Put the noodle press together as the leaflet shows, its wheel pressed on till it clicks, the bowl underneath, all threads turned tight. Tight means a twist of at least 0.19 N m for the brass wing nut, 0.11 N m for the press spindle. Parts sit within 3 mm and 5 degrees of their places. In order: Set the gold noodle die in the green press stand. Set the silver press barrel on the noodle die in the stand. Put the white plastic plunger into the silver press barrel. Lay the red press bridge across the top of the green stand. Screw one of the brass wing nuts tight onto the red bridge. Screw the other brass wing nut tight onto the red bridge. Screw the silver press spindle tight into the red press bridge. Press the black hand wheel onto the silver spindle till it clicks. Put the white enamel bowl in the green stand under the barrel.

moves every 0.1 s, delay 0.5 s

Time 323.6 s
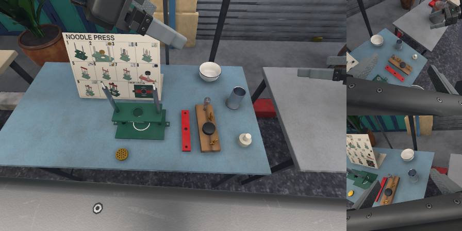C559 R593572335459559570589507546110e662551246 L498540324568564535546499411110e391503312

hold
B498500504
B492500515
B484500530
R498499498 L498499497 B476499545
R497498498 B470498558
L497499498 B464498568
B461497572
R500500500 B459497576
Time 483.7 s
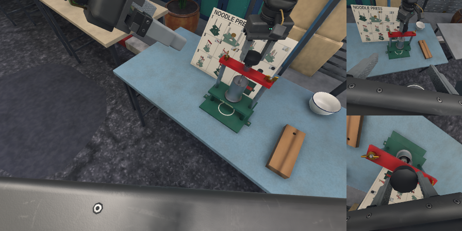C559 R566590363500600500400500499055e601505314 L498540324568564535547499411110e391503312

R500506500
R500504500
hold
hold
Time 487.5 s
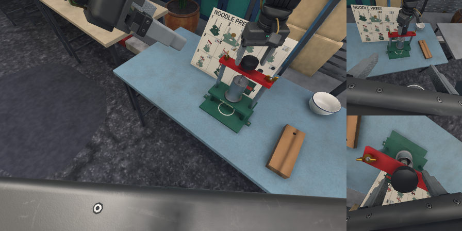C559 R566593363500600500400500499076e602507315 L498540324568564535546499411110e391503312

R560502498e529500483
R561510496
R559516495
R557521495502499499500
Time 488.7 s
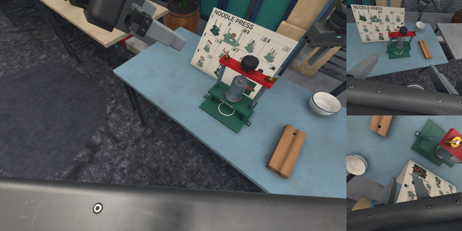C559 R613594362501600509400501494036e628509299 L498540324568564535546498411110e391503312

R544533495502489486500
R546538493496489486500
R546542492491488487500e503523503
R545543492488488489500e500523507
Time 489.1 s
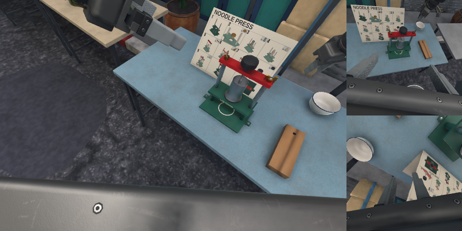C559 R626602362508595531402514485036e643520287 L498540324568564535546499411110e391503312

R543546492488488491500e498526511
R540546493488489493500e495526514
R535546495491491492500e494526514
R529542499494492493500
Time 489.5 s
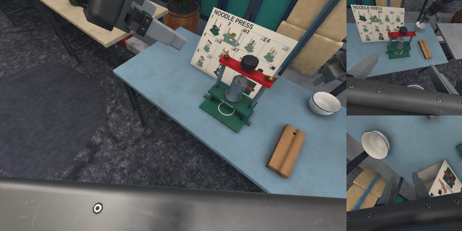C559 R643614360520592534409530472036e649531282 L498540324568564535547499411110e391503312

R520534502497495495500
R512524503e496519506 Le499500500
R504512502
hold
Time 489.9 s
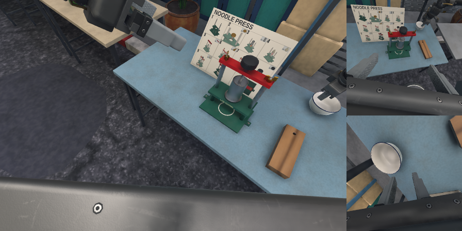C559 R659632358526594523418534453036e648540286 L498540324568564535547499411110e391503312

hold
hold
hold
R500500500
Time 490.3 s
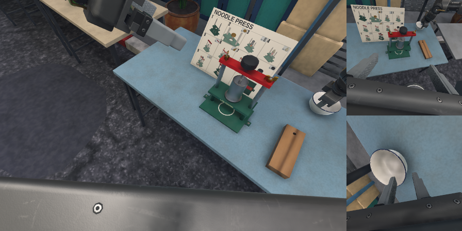C559 R666644358530593521423537447036e646549290 L498540324568564535546498411110e391503312

R501502500
R503509500500500499500
R506517501500501499500
R508524502
R509525503
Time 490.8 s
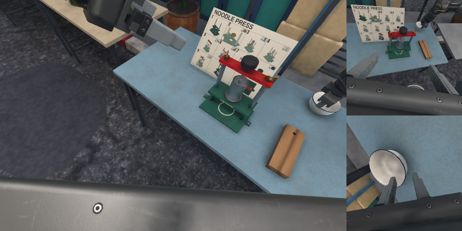C559 R666644358530593521423537448036e646550290 L498540324568564535547499411110e391503312

R507520503
R505513503
R502506501
hold
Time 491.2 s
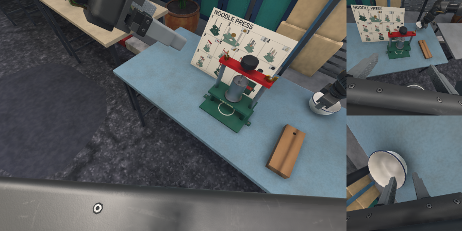C559 R668648359531593521423538448036e645554292 L498540324568564535547499411110e391503312

hold
R500500500501500500465
hold
R500500500500500500500
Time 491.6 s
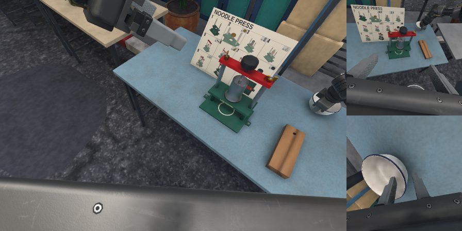C559 R670655360531593521423538448036e643557293 L498540324568564535547499411110e391503312

hold
hold
hold
hold
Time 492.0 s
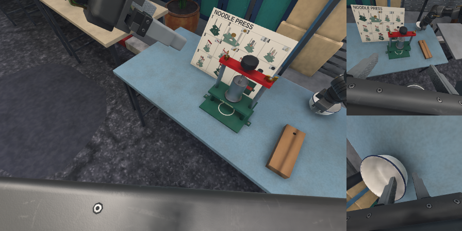C559 R670656360531593521423538448036e643558294 L498540324568564535546499411110e391503312

hold
hold
hold
hold
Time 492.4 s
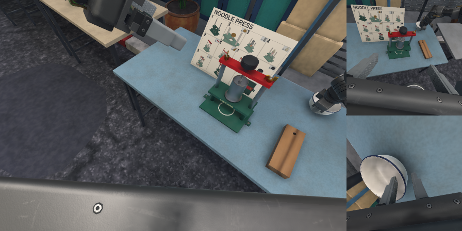C559 R670656360531593521423538448017e643558294 L498540324568564535546499411110e391503312

hold
R498489498
R494478495
R483471486500499500500
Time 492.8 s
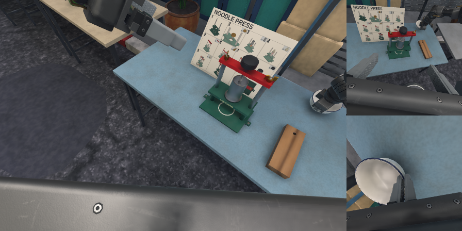C559 R670656360531593521423538448004e643558294 L498540324568564535547499411110e391503312

R471473476500498500500
R460478469500496500500e518482472
R454483466500496500500e513485476
R450488466499496501500
R448491467499496501500
R447494469499495501500
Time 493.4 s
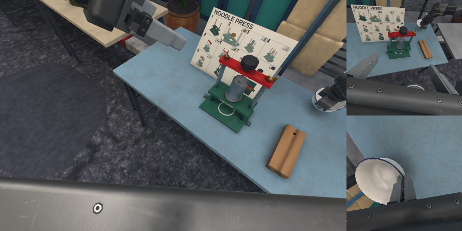C559 R668650358531593521423538448004e646554290 L498540324568564535546498411110e391503312

R446495470500495500500
R444497472500496500500e492498513
R443499473499496500500e488497522
R442500474499495501500e483498531 Le500500501
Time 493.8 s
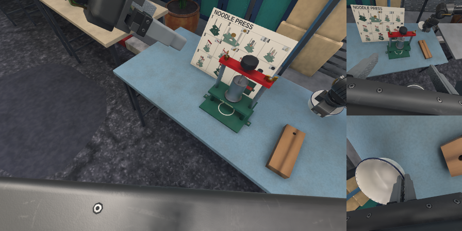C559 R652643346530593523426538445004e651548281 L498540324568564535546499411110e391503312

R441501475499495501500e477498539
R442503476499495501500e467495550
R441502479499496500500e453488559
R441504480499496500500e438487565 Le500500501
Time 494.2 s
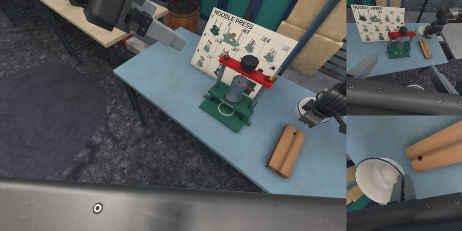C559 R632641334528593525429538440004e652547281 L498540324568564535546499411110e391503312

R440505481499495500500e423489567
R441506483499495500500e414495561
R440503485500495500500e403493554
R440506487500496501500e400500543
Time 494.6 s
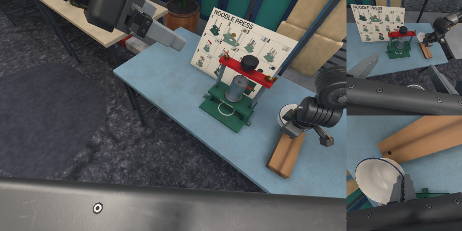C559 R610641324526593525432536436004e643546294 L498540324568564535547499411110e391503312

R439508489500496501500e399499531
R439509493499495500500e404500519
R440508498500495500500e414501510
R441510503500495500500e435507503
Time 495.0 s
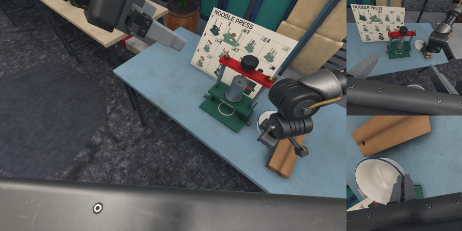C559 R588643317525593526437536431004e616542318 L498540324568564535547499412110e391504312

R445512510500495501500e455509500
R457512521499495501500e478505499
R470511531500496501500e501505500
R489509541500496501500e525506502
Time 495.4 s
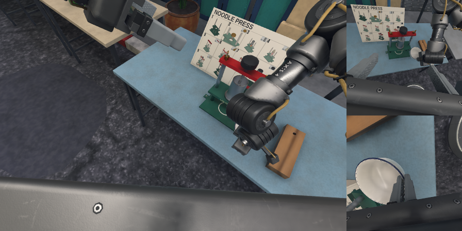C559 R566646312522594527440535428004e578542331 L498540324568564535547499412110e391504312

R506507547
R521505551500497501500e555505499 Le499501500
R531502550501497500500e560507495
R536500546e557506493
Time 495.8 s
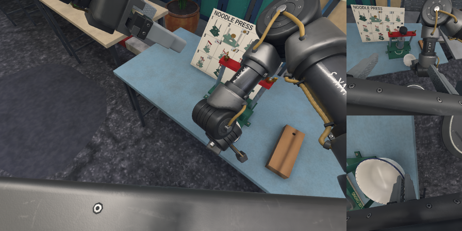C559 R544651317520594528446535423004e559545331 L498541324568564535547499411110e392504312

R535500540e551509491 Le500498500
R528499531e538507492
R520500521500500500500
R511499512
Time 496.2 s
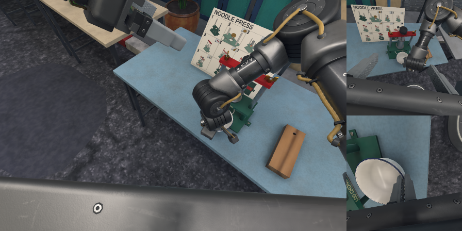C559 R544653332519594528448534421004e571546331 L498540324568564535547499411110e391504312

hold
hold
hold
hold
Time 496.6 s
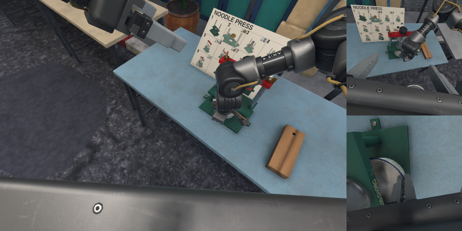C559 R557654348518594529450534421004e592550328 L498540324568564535546499411110e391504312

hold
hold
R500500499501501500500
hold
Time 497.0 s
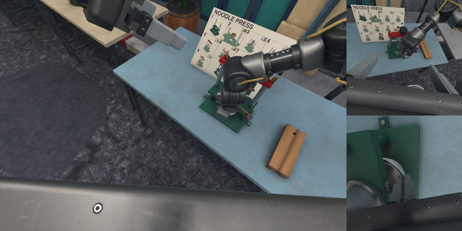C559 R559653351518594529450534420004e594549328 L498540324568564535547499411110e391503312

R500502499
R500503500500500499500
R500503500
R500501500
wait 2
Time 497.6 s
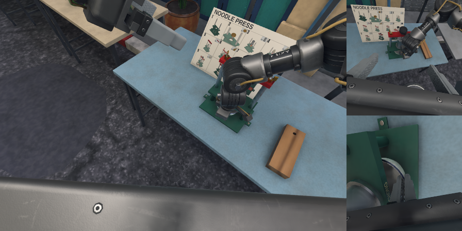C559 R559653350518594529449534421004e594550328 L498540324568564535546499411110e391503312

R500500500500500500521
hold
hold
hold
hold
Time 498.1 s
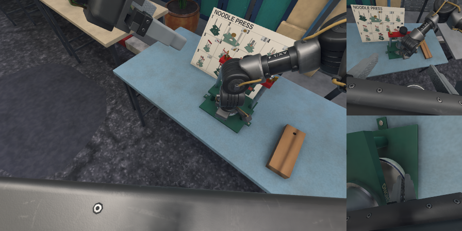C559 R559655350519594529449535421004e593550328 L498540324568564535546499411110e391503312

hold
R498486496
R496473492
R496465485500496498500
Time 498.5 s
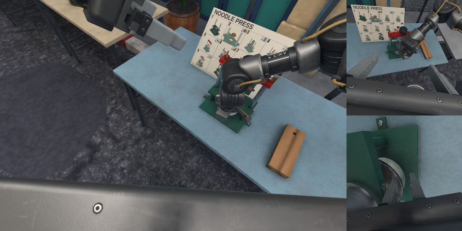C559 R559655350519594529449535421025e593551328 L498540324568564535546499411110e391503312

R501467478500491496540
R509473471500485494540e501474498
R517477467500482493540
R525484467499480492540
R531487469498480492540
R537492474497480493532
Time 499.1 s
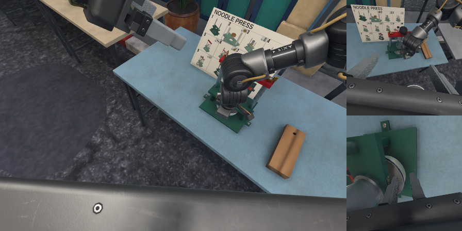C559 R558646346519594530452535420025e592543328 L498540324568564535546499411110e391503312

R541494479497480493500
R546498485497480494500
R550500491497480493500
R556503497497481493500e576506448
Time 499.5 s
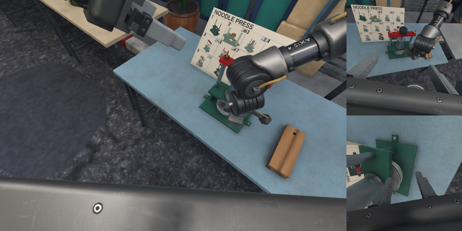C559 R563638336520592534472539412058e595537327 L498540324568564535546498411110e391503312

R559505501497482493500e576512437
R558505506498486495500e572519428
R553505508499490497500e558521432
R543505508500495498500
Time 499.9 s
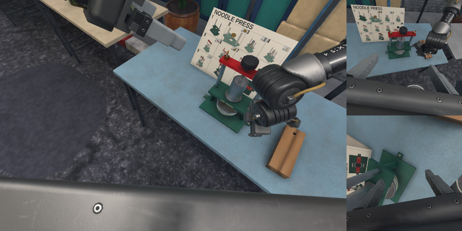C559 R578635328519591536500537407090e611536320 L498540324568564535546498411110e391503312

R531503506
R515502503
R506500502
hold
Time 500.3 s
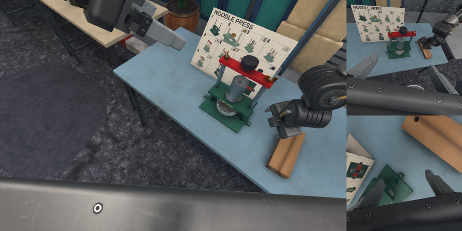C559 R600637328518591537524532408090e639540299 L498540324568564535546499411110e391503312

hold
hold
hold
hold
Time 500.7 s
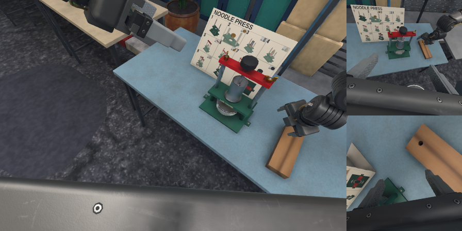C559 R613639331518591538529532410090e650545283 L498541324568564535546499411110e391504312

hold
hold
hold
hold
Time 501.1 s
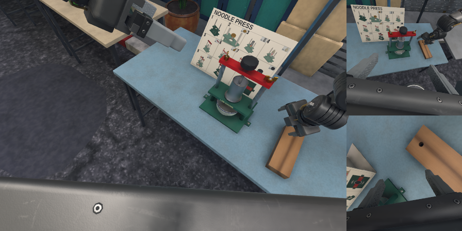C559 R613639331518591538528532410090e650545283 L498541324568564535546499411110e391504312

hold
hold
hold
hold
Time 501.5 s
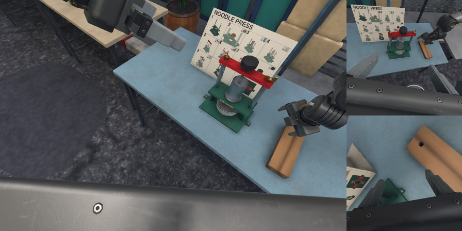C559 R613639331518591538528532410090e650545283 L498541324568564535546499411110e391504312

done
